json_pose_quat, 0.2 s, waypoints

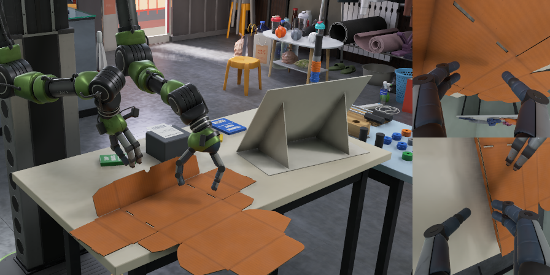R 479 2 899, 34 24 -91, 94 -4 35, 37, tips 0 -27 146, 12 26 147, -12 26 147. L 629 128 854, 23 -34 -91, 76 65 -5, 76, tips 0 47 146, 12 -46 147, -12 -46 147. Base. Camera 1690 -741 1555, -71 60 -38, 63 77 3
{"right": {"position": [0.479, 0.002, 0.899], "rotation": [0.039, 0.688, 0.693, 0.211], "gripper": 0.037, "thumb": [0.000, -0.027, 0.146], "index": [0.012, 0.026, 0.147], "middle": [-0.012, 0.026, 0.147]}, "left": {"position": [0.629, 0.128, 0.854], "rotation": [0.179, 0.402, 0.891, -0.109], "gripper": 0.076, "thumb": [0.000, 0.047, 0.146], "index": [0.012, -0.046, 0.147], "middle": [-0.012, -0.046, 0.147]}, "base": [0.000, 0.000, 0.000]}

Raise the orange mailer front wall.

{"right": {"position": [0.494, 0.001, 0.901], "rotation": [0.104, 0.653, 0.708, 0.249], "thumb": [0.000, -0.028, 0.146]}, "left": {"position": [0.629, 0.127, 0.855], "rotation": [0.175, 0.403, 0.892, -0.109], "thumb": [0.000, 0.046, 0.146], "middle": [-0.012, -0.045, 0.147]}}
